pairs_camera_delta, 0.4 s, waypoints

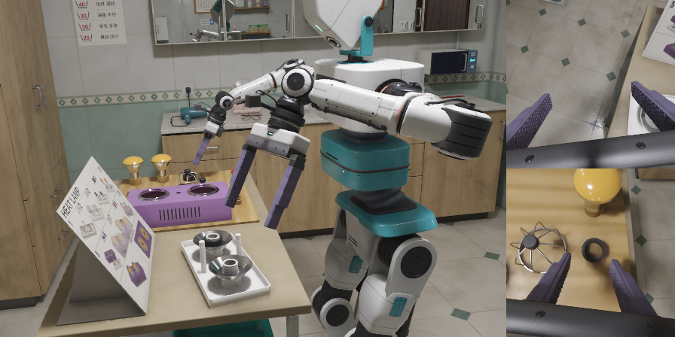R -221 -38 1905, -43 86 27, 2 -29 96, 62. L -6 81 922, -37 93 -1, -58 -22 79, 128. Base. Camera 625, -4 -95 -30

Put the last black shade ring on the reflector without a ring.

R: position x=-3 y=+8 z=+10 rotation rx=+0.5 ry=-1.9 rz=+0.1 | L: position x=+0 y=+0 z=+0 | base forward=+0 left=+0 turn_left=+0.0
